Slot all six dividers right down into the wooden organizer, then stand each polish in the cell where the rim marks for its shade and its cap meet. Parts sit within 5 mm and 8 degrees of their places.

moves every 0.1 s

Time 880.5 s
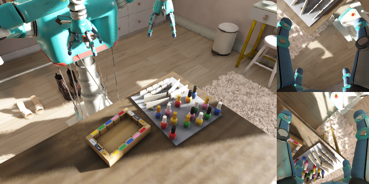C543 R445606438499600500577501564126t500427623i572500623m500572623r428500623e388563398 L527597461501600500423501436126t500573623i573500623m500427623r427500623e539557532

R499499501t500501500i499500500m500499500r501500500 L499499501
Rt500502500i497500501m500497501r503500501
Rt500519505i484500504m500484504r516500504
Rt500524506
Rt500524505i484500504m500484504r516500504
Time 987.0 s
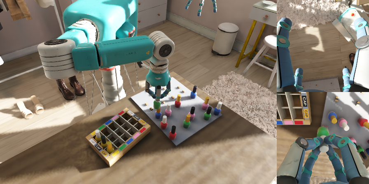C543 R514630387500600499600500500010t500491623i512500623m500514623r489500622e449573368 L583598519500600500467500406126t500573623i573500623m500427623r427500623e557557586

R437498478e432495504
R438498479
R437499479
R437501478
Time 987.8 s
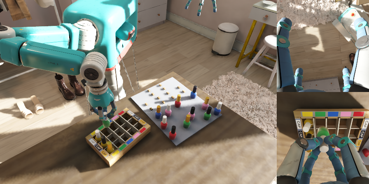C543 R467639372499600500600501500010t500491623i512500623m500514623r489500622e399570384 L583597519500600500467501406126t500573623i573500623m500427623r427500623e557557586

R492519497t500515491i477501485e497502501
R498509499
hold
hold
hold
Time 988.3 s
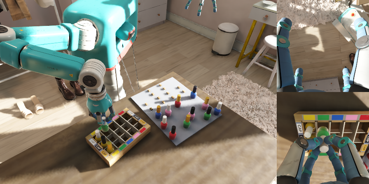C543 R467643372499600500600501500010t500491623i512500623m500514623r489500622e399570384 L583597519500600500467500406126t500573623i573500623m500427623r427500623e557557586

R499501500501500499500
R498504500501500497500
R498506500
R498507500
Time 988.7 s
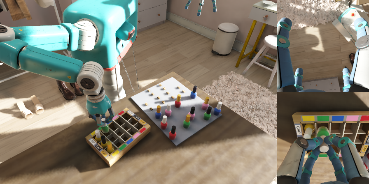C543 R466645372502600500600498500010t500491623i512500623m500514623r489500622e398570385 L583597519500600500467500406126t500573623i573500623m500427623r427500623e557557586

R499511500
R499514501
R500514500
R500513500i477501485m501477485r521501486
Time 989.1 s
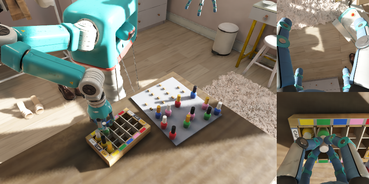C543 R466652372502600500600498500010t500491623i512500623m500514623r489500622e400570384 L583597519500600500467500406126t500573623i573500623m500427623r427500623e557557586

R499511500i477501485m501477485r521501486
R499508501i477501485m501477485r521501486
Ri477501485m501477486r521501487
Ri477501485m501477486r521501487
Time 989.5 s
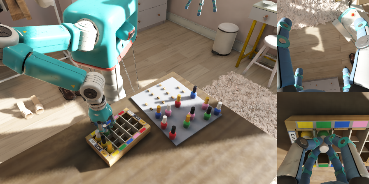C543 R466655372502600500600498500010t500491623i512500623m500514623r489500622e401570383 L583597519500600500467500406126t500573623i573500623m500427623r427500623e557557586

Ri477501485m501477486r521501487
Ri477501485m501477486r521501487
Rt500511494i482501489m501482490r516501490
Rt500504498i494500497m500494497r506500497
Rt500499500i501500500m500501500r499500500
Rt500498500i502500500m500502500r498500500
Rt500497500i503500500m500503500r497500500
Rt500496500i504500500m500504500r496500500
Rt500491500i507500500m500508500r492500500
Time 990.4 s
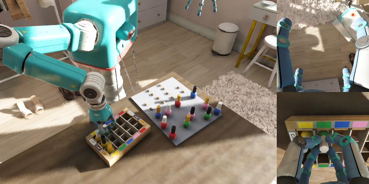C543 R466655372502600500600498500018t500486623i516500623m500518623r484500623e401570383 L583597519500600500467500406126t500573623i573500623m500427623r427500623e557557586

Rm500505500r494500500
Ri504500500m500501500
Rm500499500
R500498500
R500493500
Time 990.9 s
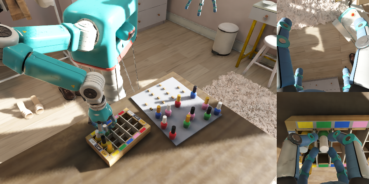C543 R466654372502600500600498500028t500479623i521500623m500521623r479500623e401570383 L583597519500600500467500406126t500573623i573500623m500427623r427500623e557557586

R501486500
R508477502
R518471505
R535475508
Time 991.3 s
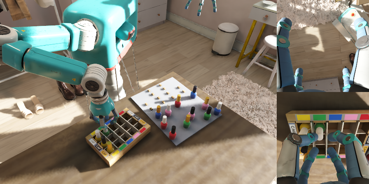C543 R470646373502600500600498500028t500479623i521500623m500521623r479500623e402570382 L583597519500600500467501406126t500573623i573500623m500427623r427500623e557557586

R551484512
R559492514499500499500
R561496515
R560498515
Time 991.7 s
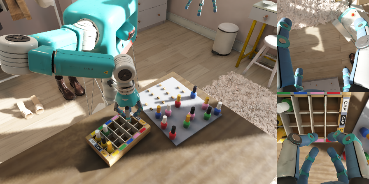C543 R494642377502600499600498500028t500479623i521500623m500521623r479500623e423572371 L583598519500600500467500406126t500573623i573500623m500427623r427500623e557557586

R560499514e563506488
R560499514
R561498515
R559499515499500499500
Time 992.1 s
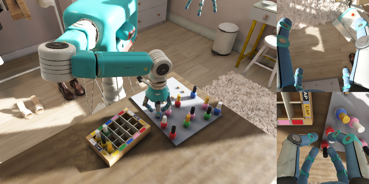C543 R521642383502600499600498500028t500479623i521500623m500521623r479500623e451575367 L583598519500600500467500406126t500573623i573500623m500427623r427500623e557557586

R560499514
R559499514e558506516
R559499515e555504521
R560499515
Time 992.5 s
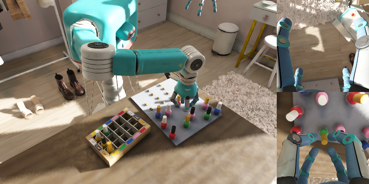C543 R548642388503600499600497500028t500479623i521500623m500521623r479500623e477578374 L583598519500600500467501406126t500573623i573500623m500427623r427500623e557557586

R559500514
R553504513499500499500
R544508511
R527511506
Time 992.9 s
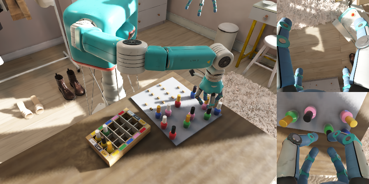C543 R571645393503600499600497500028t500479623i521500623m500521623r479500623e498584387 L583598519500600500467500406126t500573623i573500623m500427623r427500623e557557586

R511512502
R502507500
R500501500500500499500
hold
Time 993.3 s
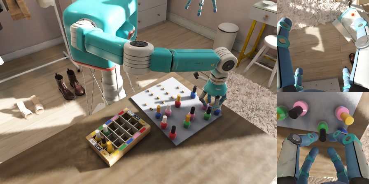C543 R574648394503600498600497500028t500479623i521500623m500521623r479500623e501587390 L583597519500600500467501406126t500573623i573500623m500427623r427500623e557556586

hold
R499503500
R499508500
R500511500
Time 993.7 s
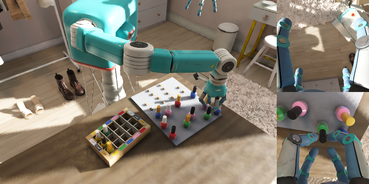C543 R574650394503600498600497500028t500479623i521500623m500521623r479500623e501588389 L583597519500600500467500406126t500573623i573500623m500427623r427500623e557557586

R500511500
R499510500
R499507500
R499503501
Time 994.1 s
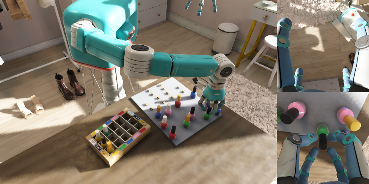C543 R574655393503600498600497500028t500479623i521500623m500521623r479500623e502590390 L583598519500600500467500406126t500573623i573500623m500427623r427500623e557557586

hold
R499499500
hold
Rt500505500i495500500m500496500r504500500
Ri494500500m500495500
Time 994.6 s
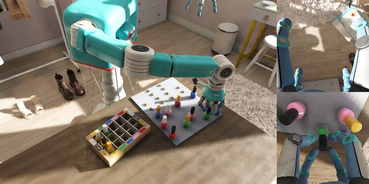C543 R574656393504600498600496500025t500481623i519500624m500520623r480500623e502590390 L583598519500600500467500406126t500573623i573500623m500427623r427500623e557557586

Rt500506500m500495500r504500500
Rt500506500i494500500m500495500r505500500
Rt500505500i494500500m500495500r505500500
Rt500506500i494500500m500495500r505500500
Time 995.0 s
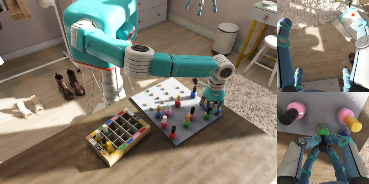C543 R574656393504600498600496500014t500487624i513500624m500514624r486500623e502590389 L583598519500600500467500406126t500573623i573500623m500427623r427500623e557557586

Rt500501500i498500499m500494500r505500500
Rt500502499i496500498m500498499r501500499
Rt500508495i488500493m500489494r510500495
Rt500514492i480500489m500482489r517500490
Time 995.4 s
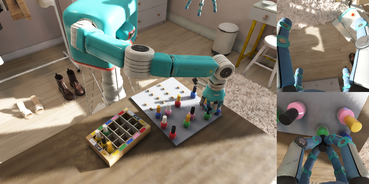C543 R574656393503600498600497500011t500488623i512500624m500513623r487500623e502590389 L583598519500600500467500406126t500573623i573500623m500427623r427500623e557557586

R499497501m500483490r516500491
R499492501i482500490
R499484500t500512494
R496472499e496483498 Le500500500
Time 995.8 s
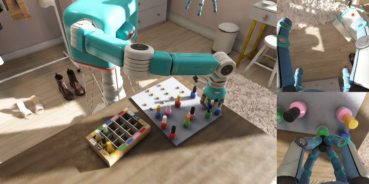C543 R574652393503600498600497500010t500489623i512500623m500513623r488500623e501589389 L583598519500600500467500406126t500573623i573500623m500427623r427500623e557557586

R491461498e490476494
R477456494
R461459488
R448472484t500513493m500483490r516500491
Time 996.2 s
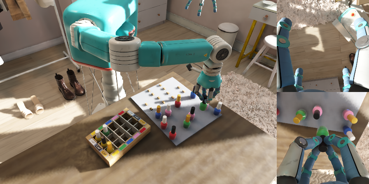C543 R562635390504600498600496500010t500489623i512500623m500513623r488500623e492578383 L583598519500600500467500406126t500573623i573500623m500427623r427500623e557556586

R441485482
R438494482t500514492i480500488m500481488r518500489
R437497482t500515490i478500486m500479486r520500487e441492478
R437499481501500501500t500516490i477500485m500478486r521500487e440492484
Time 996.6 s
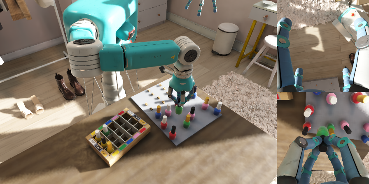C543 R535632383504600498600496500010t500489623i512500623m500512623r488500622e466574371 L583598519500600500467501406126t500573623i573500623m500427623r427500623e557557586

R438499481
R437498481500500501500
R437498482
R438498482500500501500t500514492i480500488m500481489r518500490
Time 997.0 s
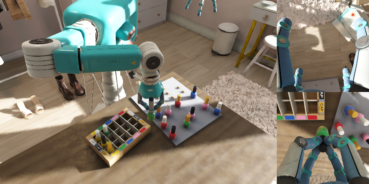C543 R508632375503600498600497500010t500489623i511500623m500512623r488500622e438572368 L583597519500600500467500406126t500573623i573500623m500427623r427500623e557557586

R438499481t500512493i482500490m500483490r515500491
R438500480t500511494i483500491m500484491r514500492
R439503481500500501500
R448513484
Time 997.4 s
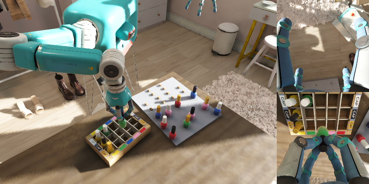C543 R482633368503600498600497500010t500489623i512500624m500512623r488500622e412571376 L583597519500600500467501406126t500573623i573500623m500427623r427500623e557557586

R460523488501500501500e468501516
R477523493e484502508
R491517497e497502501
R498509499
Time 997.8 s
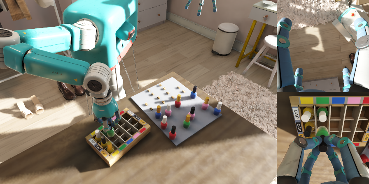C543 R473643366502600499600498500010t500489623i512500624m500512623r488500622e404571380 L583597519500600500467500406126t500573623i573500623m500427623r427500623e557556586

R500502500
hold
hold
R499501500
R499504500501500500500
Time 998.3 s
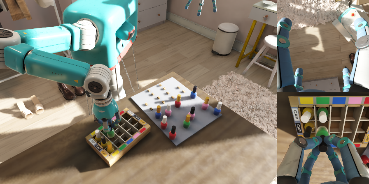C543 R473644366502600499600498500010t500489623i512500624m500512623r488500622e404571380 L583597519500600500467500406126t500573623i573500623m500427623r427500623e557556586

R499506501
R499507500501500500500
R499511500
R500514500
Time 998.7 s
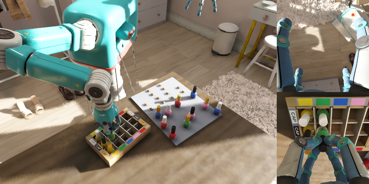C543 R473648365502600501600498500010t500489623i512500624m500512623r488500622e405571379 L583597519500600500467500406126t500573623i573500623m500427623r427500623e557556586

R500514501
R499513500
R499511500
R499508500
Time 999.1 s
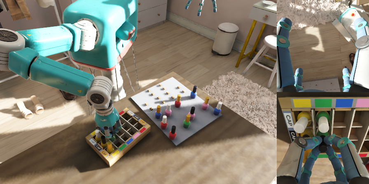C543 R473654366502600501600498500010t500489623i512500624m500512623r488500622e407572378 L583597519500600500467500406126t500573623i573500623m500427623r427500623e557556586

hold
R500500500
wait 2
Rt500510495i486499493m501487493r512499494
Rt500503499i495500498m500495498r504500498
Rt500499500i501500500m500501500r499500500
Rt500498500i502500500m500502500r498500500
Rt500497500i503500500m500503500r497500500
Rt500496500i504500500m500504500r496500500
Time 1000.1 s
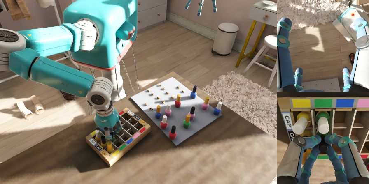C543 R473655365502600501600498500015t500486624i514500624m500515623r485500623e408572378 L583597519500600500467500406126t500573623i573500623m500427623r427500623e557556586

Rt500493499i508500499m500507500r493500500
Ri506500499m500505500r495500500
Rt500496500
hold
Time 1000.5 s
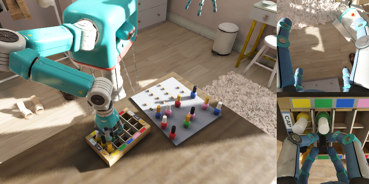C543 R473655365502600501600498500027t500480623i520500623m500520623r480500623e408572378 L583597519500600500467500406126t500573623i573500623m500427623r427500623e557556586

R499497501
R499492500
R501486500
R506478502
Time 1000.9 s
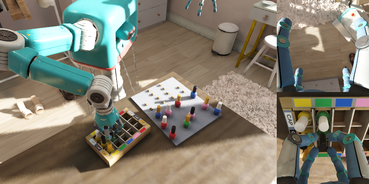C543 R473652365502600501600498500028t500479623i521500623m500521623r480500623e407571378 L583597519500600500467500406126t500573623i573500623m500427623r427500623e557556586

R515473504
R533476509
R548483513500500501500
R556491515
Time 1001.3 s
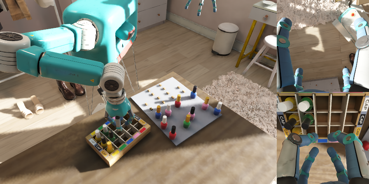C543 R486643368501600501600499500028t500479623i521500623m500521623r480500623e416572374 L583597519500600500467501406126t500573623i573500623m500427623r427500623e557556586

R558496515
R558498516499500500500
R557498516
R557498516500500500500e560504499
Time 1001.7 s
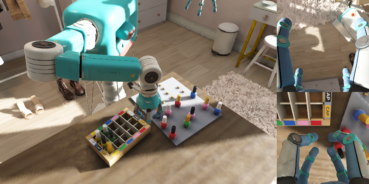C543 R512642374500600500600500500028t500479623i521500623m500521623r480500623e442575367 L583597519500600500467500406126t500573623i573500623m500427623r427500623e557556586

R557499515e560501505
R558499515499500500500e560505509
R556500515e558508513
R550505514500500500500e551510515
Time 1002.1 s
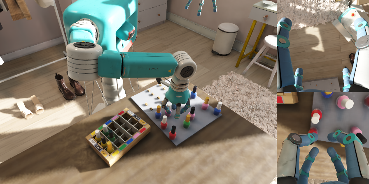C543 R537643380499600500600501500028t500479623i521500623m500521623r480500623e468576370 L583598519500600500467500406126t500573623i573500623m500427623r427500623e557557586

R542509512e543509516
R525512507
R510511503
R501506500
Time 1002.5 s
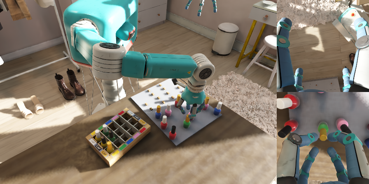C543 R550648383499600500600501500028t500479623i521500623m500521623r480500623e480580375 L583598519500600500467500406126t500573623i573500623m500427623r427500623e557557586

hold
hold
hold
R499503501
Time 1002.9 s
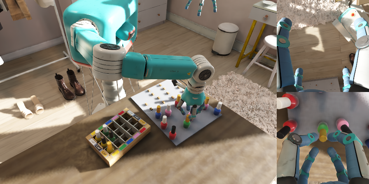C543 R550648383500600500600500500028t500479623i521500623m500521623r480500623e480580375 L583597519500600500467500406126t500573623i573500623m500427623r427500623e557557586

R499507501
R499510501500500501500
R499511500
R499510500
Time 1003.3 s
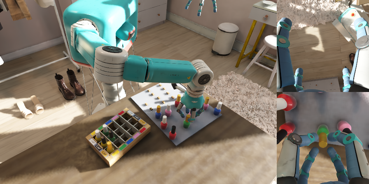C543 R550654383498600500600502500028t500479623i521500623m500521623r480500623e481583375 L583598519500600500467500406126t500573623i573500623m500427623r427500623e557557586

R499507500
R499503501
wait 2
R499499500
Rt500505500i496500500m500496500r503500500
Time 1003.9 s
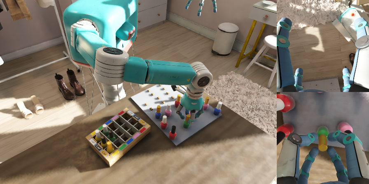C543 R550655383499600500600501500028t500479623i521500623m500521623r480500623e481584375 L583598519500600500467500406126t500573623i573500623m500427623r427500623e557557586

Rt500506500m500495500r504500500
Rt500506500i495500500m500495500
Rt500506500i495500500m500494500r504500500
Rt500506500i495500500m500494500r504500500
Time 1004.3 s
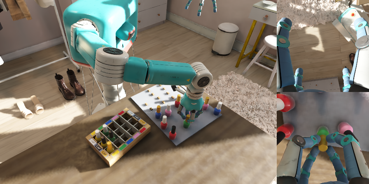C543 R550655383499600500600501500016t500486624i516500623m500516623r483500623e481584375 L583598519500600500467500406126t500573623i573500623m500427623r427500623e557557586

Rt500506500i495500500m500494500r504500500
Rt500501499i495500500m500499499r504500500
Ri499500500r505500500
Rr503500500
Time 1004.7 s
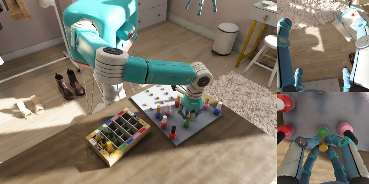C543 R550655383499600500600501500014t500487624i513500624m500515624r486500623e481584375 L583598519500600500467500406126t500573623i573500623m500427623r427500623e557557586

Rt500509496i490500495m500488495r508500496
Rt500515493i482500490m500480490r515500491
Ri482500490
R499497500r514500491
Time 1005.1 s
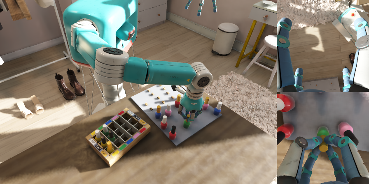C543 R550655383499600500600501500010t500489623i512500623m500513623r488500623e481584375 L583598519500600500467500406126t500573623i573500623m500427623r427500623e557557586

R499493500
R499486501
R497474500
R492464498
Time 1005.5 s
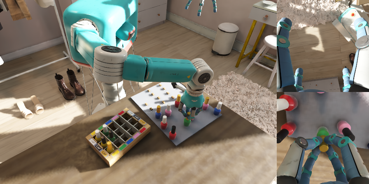C543 R550650383499600500600501500010t500490623i512500623m500513624r488500622e480581375 L583598519500600500467500406126t500573623i573500623m500427623r427500623e557557586

R477461492
R461463486
R450475482e450484486
R444486480
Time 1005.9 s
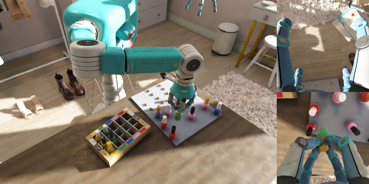C543 R535636378499600500600501500010t500490623i512500623m500513624r488500622e464574370 L583597519500600500467500406126t500573623i573500623m500427623r427500623e557556586

R442494478t500512494m501481490
R442498478i482500490m501481490
R442499478m501481490
R441499479m501481490
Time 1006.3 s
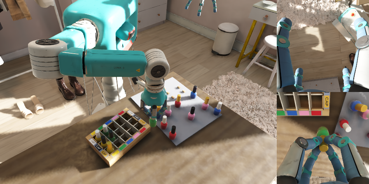C543 R510634369499600500600501500010t500489624i512500623m500513624r488500622e439572368 L583598519500600500467500406126t500573623i573500623m500427623r427500623e557556586

R442500479m501481490
R444502479
R451509481
R460515485
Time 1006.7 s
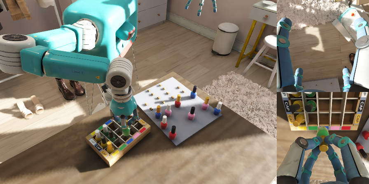C543 R486636361499600500600501500010t500489624i512500623m500513624r488500622e416572374 L583597519500600500467500406126t500573623i573500623m500427623r427500623e557556586

R477517492
R491514497
R498508499
Rm501481490r514501492
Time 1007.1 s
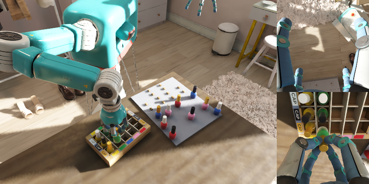C543 R479643359499600500600501500010t500489624i512500623m500513624r488500622e412571375 L583598519500600500467500406126t500573623i573500623m500427623r427500623e557556586

Rm501481490r514501492
Ri482501490m501481490r514501492
Rm501481490r514501492
Rm501481490r514501492
R499500500m501481490r514501492
R499502500502500499500i482501489m502481490r514501492
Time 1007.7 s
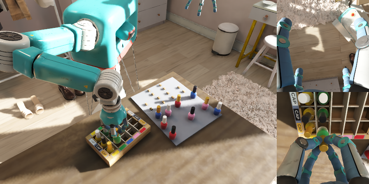C543 R479643359499600500600501500010t500489624i512500623m500513624r488500622e412571375 L583597519500600500467500406126t500573623i573500623m500427623r427500623e557556586

R499505500503500498500i482501489m502481490r514501492
R499507500i482501489m502481490r514501492
R498509500i482501489m502481489r514501492
R499512500i482501489m502481489r514501492
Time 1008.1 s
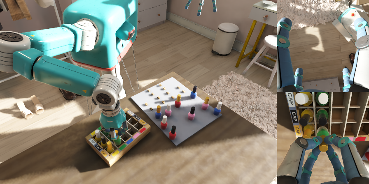C543 R479647359500600503600500500010t500489624i512500623m500513624r488500622e413572375 L583597519500600500467500406126t500573623i573500623m500427623r427500623e557556586

R500514501i482501489m502481489r514501492
R500515501i482501489m502481490r514501492
R499513500i482501489m502482490r514501492
R499509500i482501489m502482490r514501492
